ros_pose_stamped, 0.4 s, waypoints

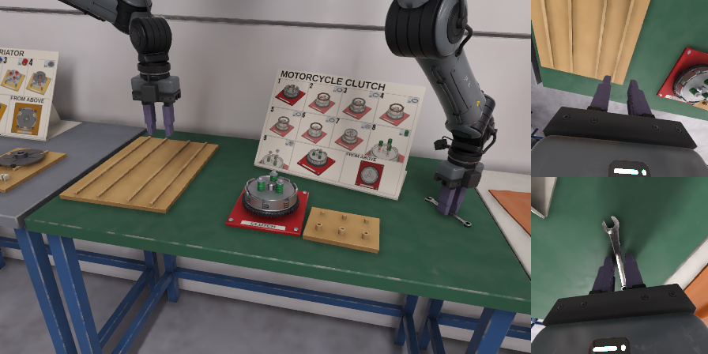R 276 -487 14, 0 0 -100, 54 -84 0, 22. L 181 212 177, 0 0 -100, 8 -100 0, 32. Base. Camera -579 -187 488, 87 17 -46, 20 -98 3
right_pose: {position: {x: 0.2758, y: -0.4868, z: 0.0142}, orientation: {x: -0.960, y: -0.282, z: 0.002, w: 0.001}}
right_gripper: {position: 0.0218}
left_pose: {position: {x: 0.1809, y: 0.2117, z: 0.1773}, orientation: {x: -0.999, y: -0.041, z: -0.002, w: 0.000}}
left_gripper: {position: 0.0318}
base: {forward: 0.0000, left: 0.0000, turn_left: 0.000}

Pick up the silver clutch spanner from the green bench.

right_pose: {position: {x: 0.2758, y: -0.4868, z: 0.0122}, orientation: {x: -0.961, y: -0.277, z: 0.002, w: 0.001}}
right_gripper: {position: 0.0000}
left_pose: {position: {x: 0.1806, y: 0.2116, z: 0.1774}, orientation: {x: -0.999, y: -0.041, z: -0.002, w: 0.000}}
base: {forward: -0.0002, left: 0.0001, turn_left: 0.000}
